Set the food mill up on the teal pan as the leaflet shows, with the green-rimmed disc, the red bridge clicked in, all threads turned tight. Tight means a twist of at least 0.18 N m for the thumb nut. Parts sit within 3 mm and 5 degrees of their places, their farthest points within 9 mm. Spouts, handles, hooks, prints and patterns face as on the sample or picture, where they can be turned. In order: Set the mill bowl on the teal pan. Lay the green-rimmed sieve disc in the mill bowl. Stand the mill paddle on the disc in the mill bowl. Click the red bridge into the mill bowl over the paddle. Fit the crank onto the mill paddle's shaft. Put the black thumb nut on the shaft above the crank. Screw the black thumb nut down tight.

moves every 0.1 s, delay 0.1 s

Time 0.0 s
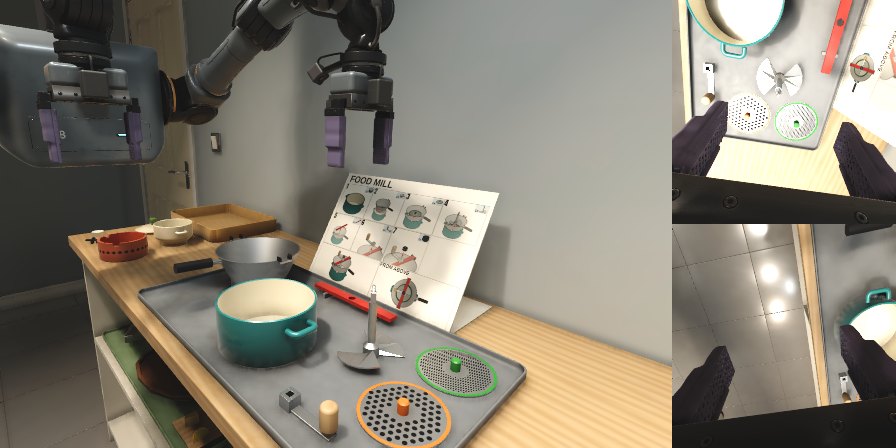C514 R410512395500600500572500569094e338405396 L510512401500600500572500569094e463444460

hold
B501499502
B503495508
B506489516
B509484524
B511479532
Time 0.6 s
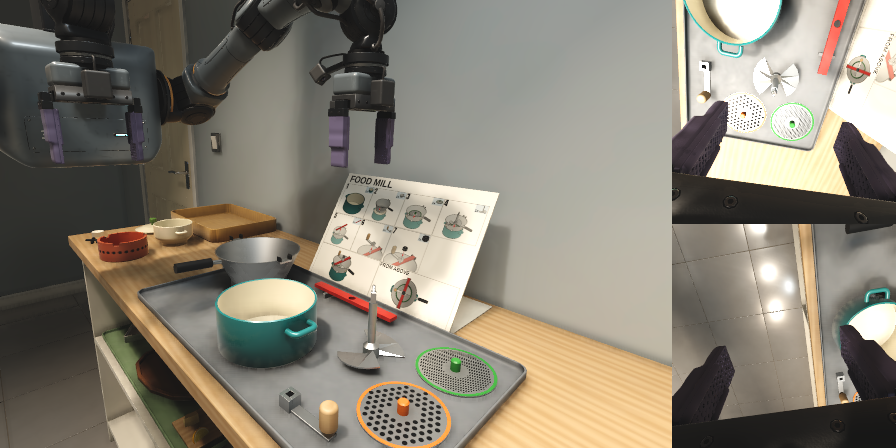C514 R412512393500600500569500572094e340405390 L512512403500600500569500572094e463444461

B514475540
B517471546
B520466553
B522462559
B525459564
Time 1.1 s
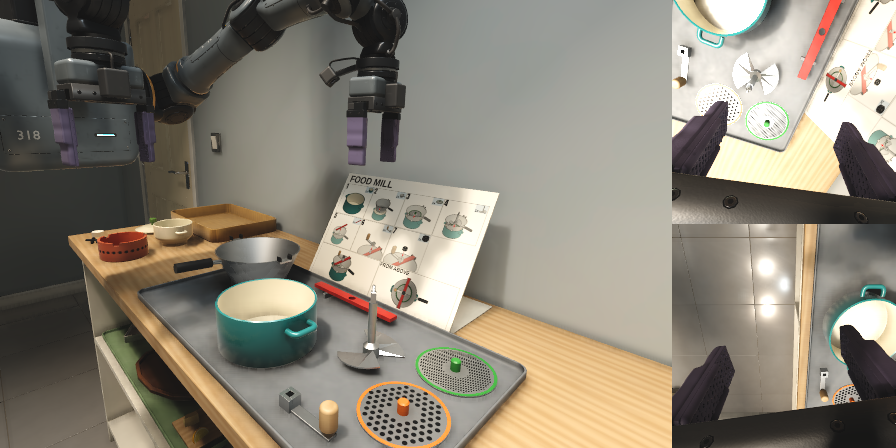C514 R422512386500600500555500584094e351405370 L518512415500600500554500584094e459444462

B527457568
B528455573
B529453576
B531451579
B532450580
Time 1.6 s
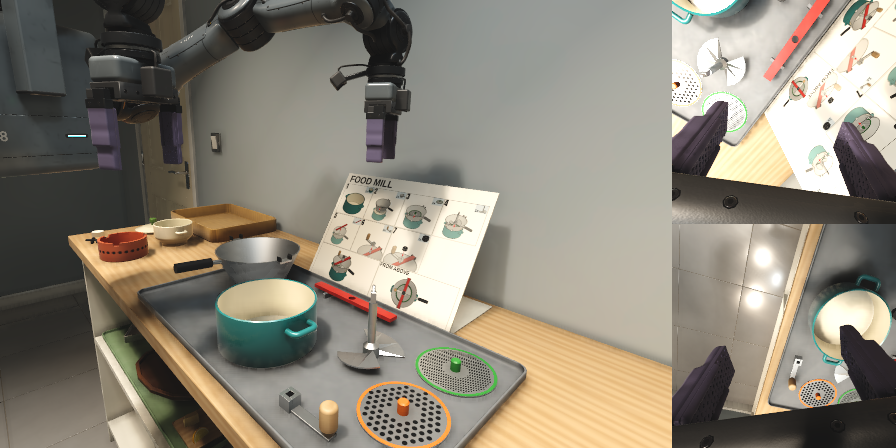C514 R439512379500600500529500596094e376405344 L523512434500600500529500596094e453444463

B532449581
B532449582
B531450581
B531450579
B530452577
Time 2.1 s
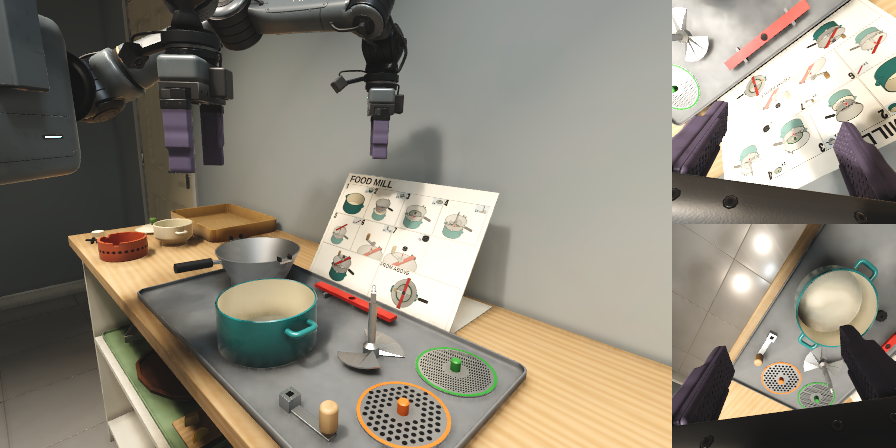C514 R459512377500600500498500600094e410405325 L522512455500600500498500600094e447444461

B528454574
B527456570
B525458566
B523462561
B521466554
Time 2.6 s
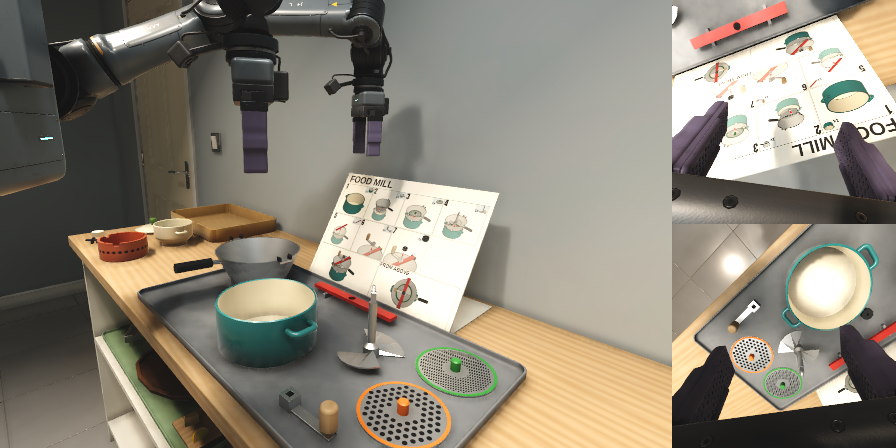C514 R476512380500600500472500596094e442405317 L516512472500600500472500596094e442444458

B518469548
B515473542
B513478535
B510483527
B507488519
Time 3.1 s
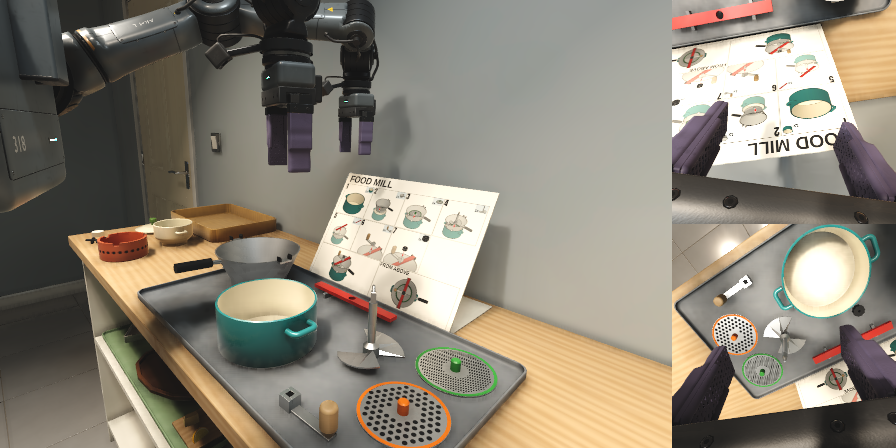C514 R485512384500600500458500591094e461405317 L511512482500600500458500591094e439444456

B504493511
hold
hold
hold
hold
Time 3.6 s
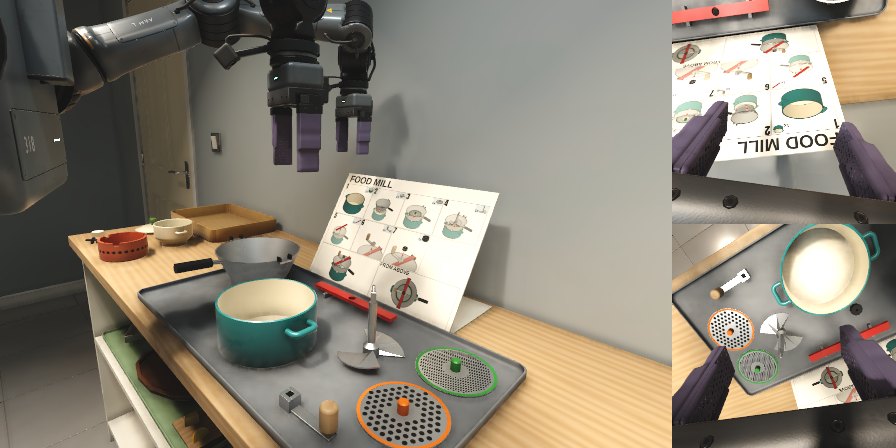C514 R486512385500600500456500590094e463405317 L510512483500600500456500590094e439444456

hold
L500501499500501500500
L499503497500504501500
L497506493500510502500
L496509487501516503500
L493513482501521505500
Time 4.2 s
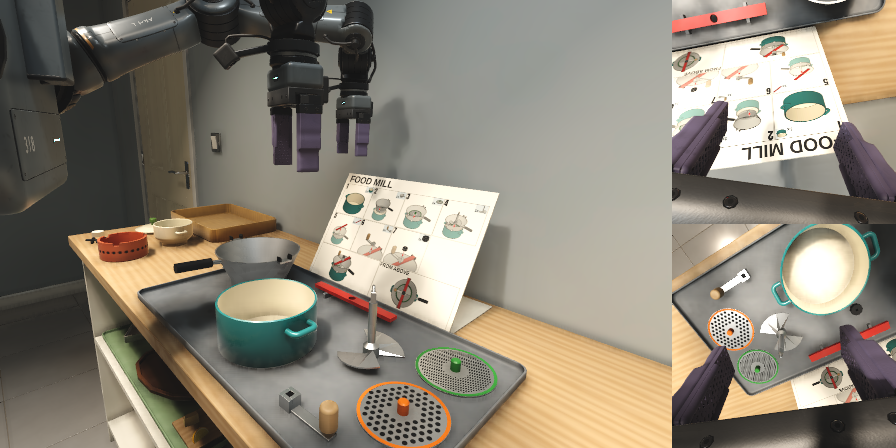C514 R486512385500600500456500590094e463405317 L509514480498600500466499594094e439444456

L491516478500527506500
L489519474500533507500e500499499
L486520470499538508500e500500499
L482521467499543509500e499497499
L479521465498547509500e497495499
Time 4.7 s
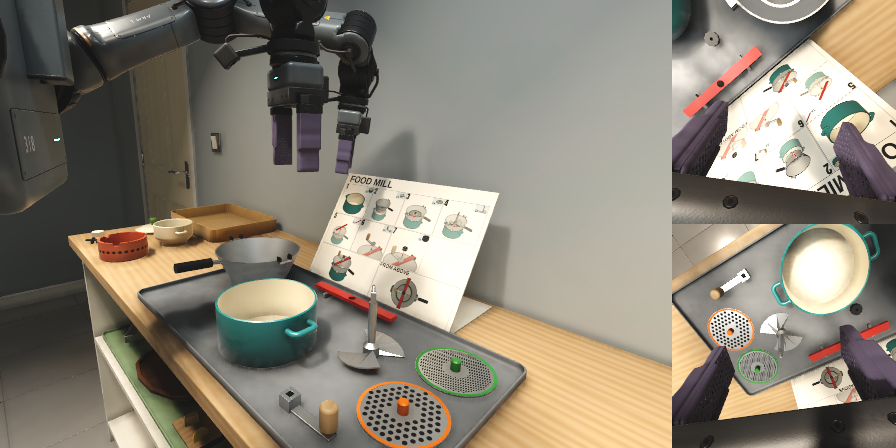C514 R486512385500600500456500590094e463405317 L503524466487599505526499596094e439442455

L476521463497550509500e497495499
L473520463496552510500e498495498
L470518463496554511500e498495498
L468518464495556511500e498495498
L466516466495555512500e498495498
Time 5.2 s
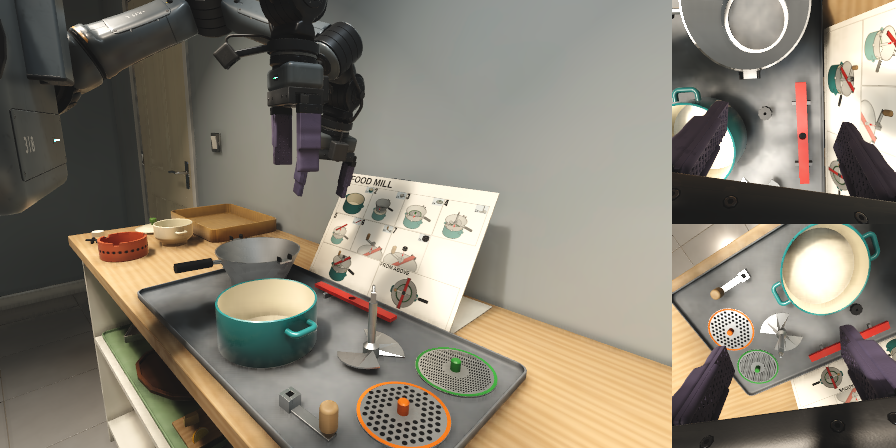C514 R486512385500600500456500590094e463405317 L489535446479596518594515530094e437439454

L464513469495554512500e498495498
L464512472495553511500e497495499
L464510476495551511500e497495499
L465508479495548511500e498496499
L467507483496544511500e498496499
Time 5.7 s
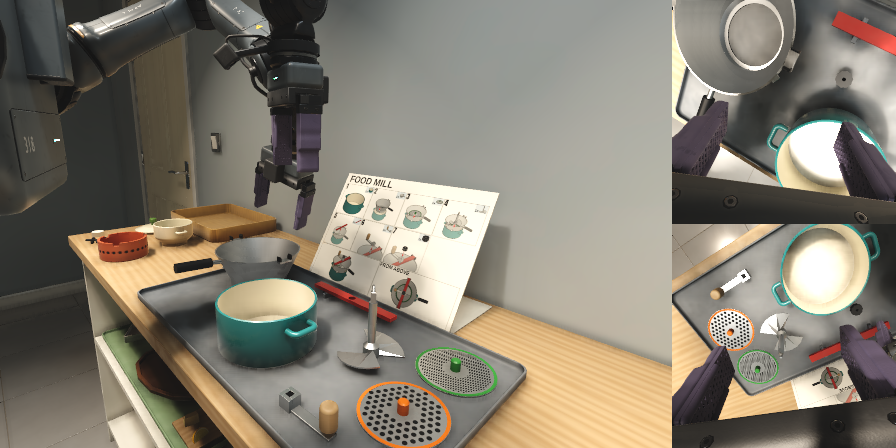C514 R486512385500600500456500590094e463405317 L469542430483594529569533436094e436436453

L471506487497539509500e498497498
L482504495501530506500
L495502505506519503500
L503500509508511501500
L504500508507507500500
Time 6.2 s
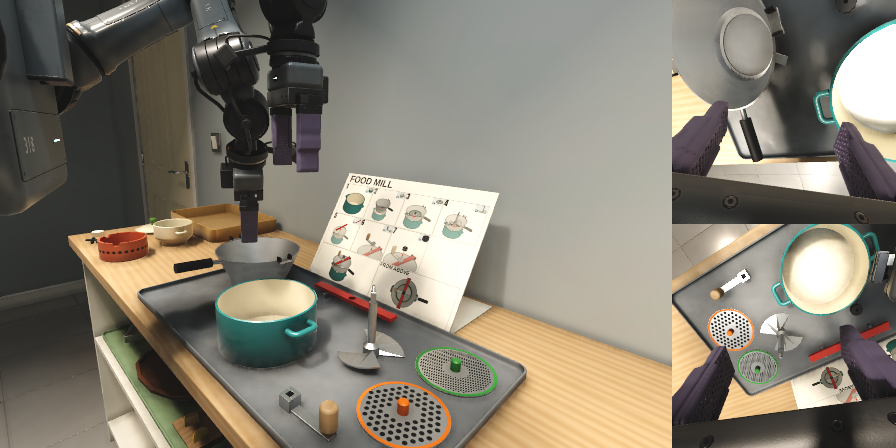C514 R486512385500600500456500590094e463405317 L459544427490592538520540410094e436435450

L503500505505504500500
L502500502502502500500
hold
hold
R507508500500502500460e512505501 L499510505500500500460e502498495
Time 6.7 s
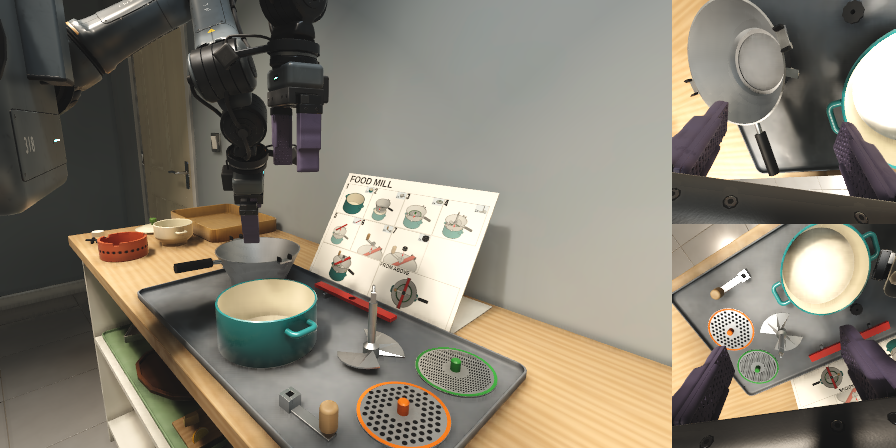C514 R486512385500600500456500590094e463405317 L460544429493589546513546412094e438434446

R515516499500506500460e525513502 L498521511500500500460e505505497
R524525499500516500460e539523502 L498531516500500500460e509516505
R531532499500526500500e547532502 L497536519500500500460
R535537498500531500463e542533505 L498530516500500500460
R536538498500533500500e538534505 L498520510
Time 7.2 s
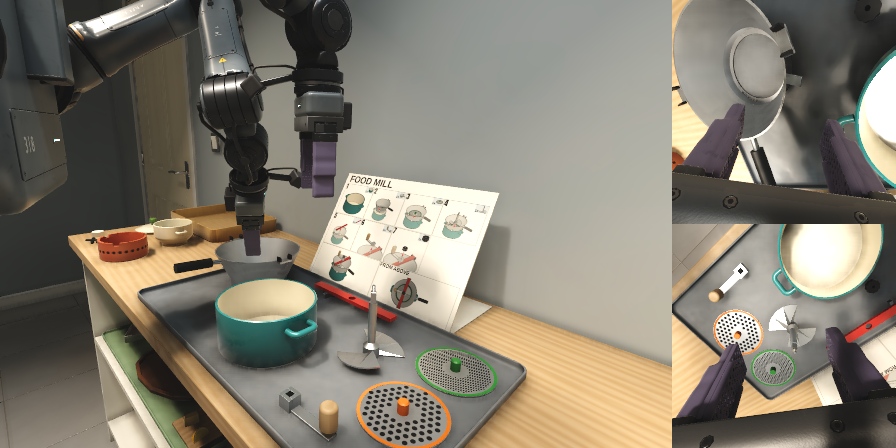C514 R496523385500600500478500598064e479415318 L459557436493589546513546412060e441440447

R535537499500533500500e540541501 L499510505
R535537499500533499500e540548497 L500503502
R536538498500533499500e537552496
R535538498500533500500e529548498
R535538498500532500500e523546501
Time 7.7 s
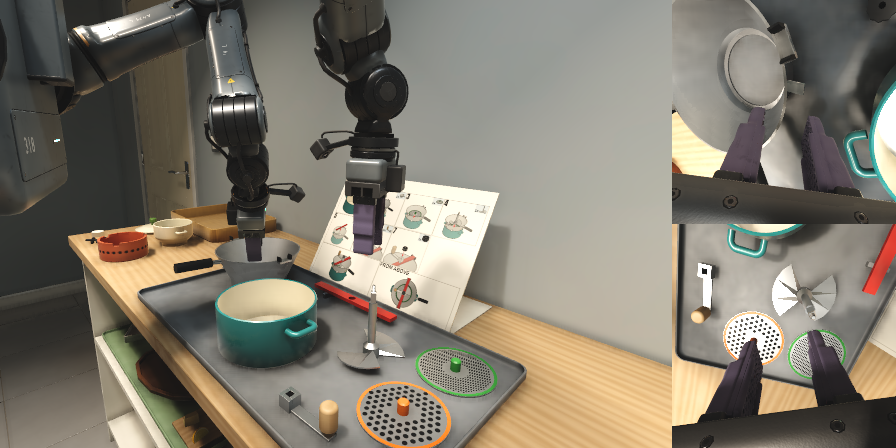C514 R517546384499600500546501589042e503444319 L459562439493589546513546412034e443444449

R535537499500532499500e518543502
R535537499500533499500
R535538499500533499500
R535538499500532499500
R534537499501531499500
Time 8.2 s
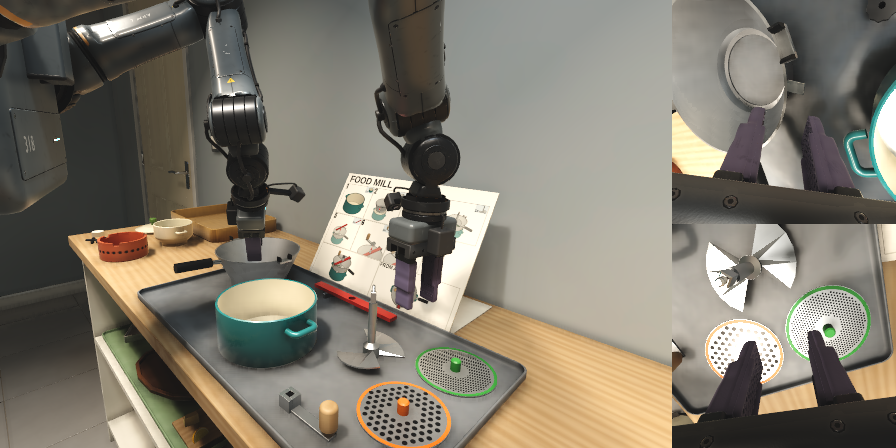C514 R537567383499600499590501544042e510466323 L459562439493589546513546412034e443444449

R531536500501527499500
R527533500500522499500
R518524501500513499500
R510516501
R504508501
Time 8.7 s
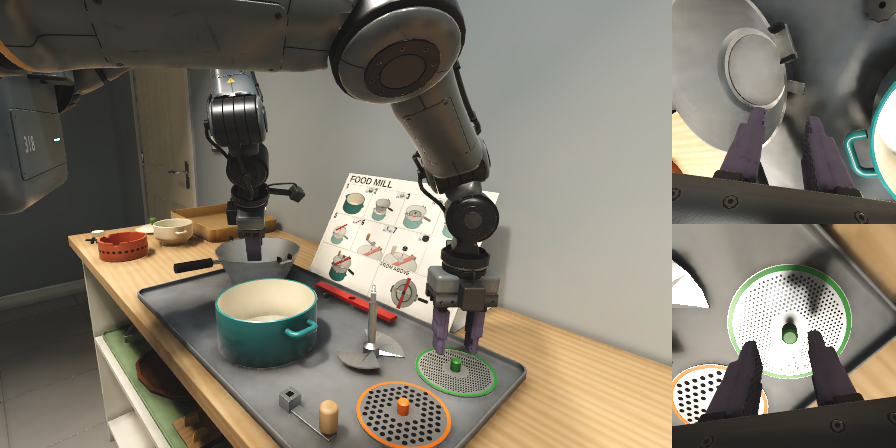C514 R550583382500600500600500506042e510479329 L459562439493589546513546412034e443444449

hold
hold
hold
R500500500 L499506503
L499513506
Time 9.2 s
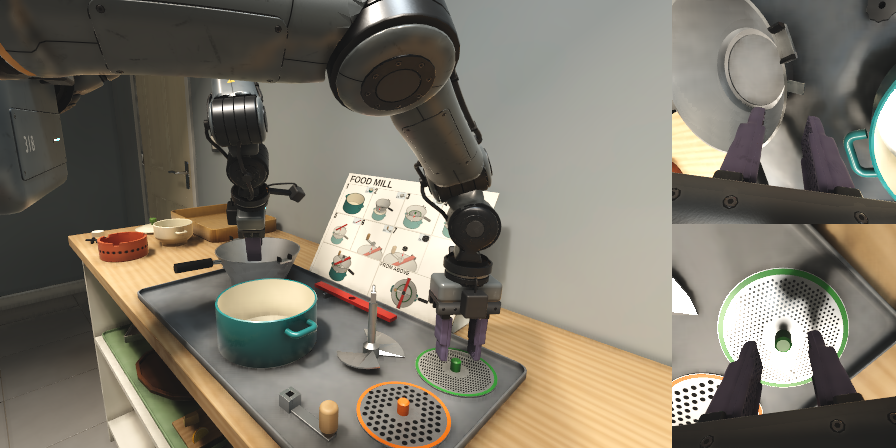C514 R551585383500600500600500507042e510481330 L459563439493589546513546412034e443445449

L498515507
L498515507
L499515508
L499515508500500499500
L499515508e502516509
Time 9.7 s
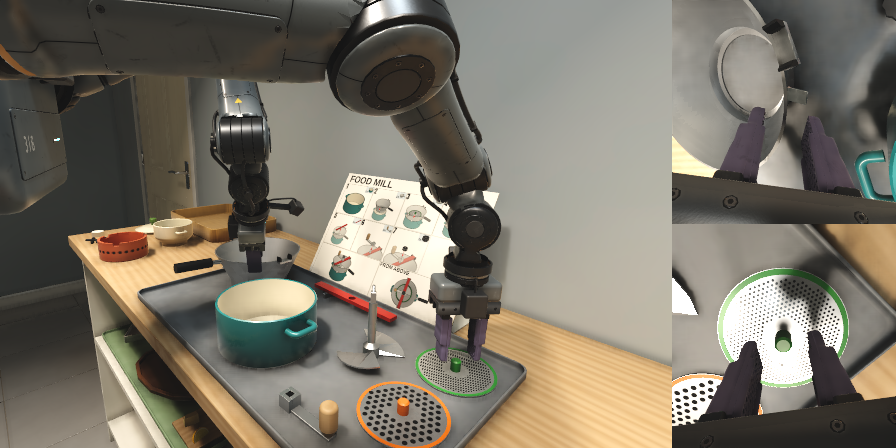C514 R551585383500600500600500507042e510481330 L458571443493589546513546412034e445450451

L499515508e501522513
L499514508e500518512
L499513507500500500466
L500510505
L500507503
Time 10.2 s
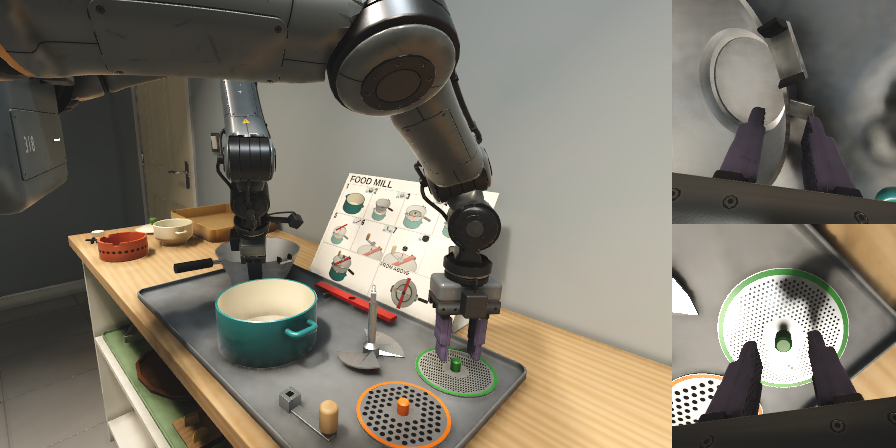C514 R551585383500600500600500507042e510481330 L457579447493589546514546412034e446459456

hold
hold
L500500500
hold
hold
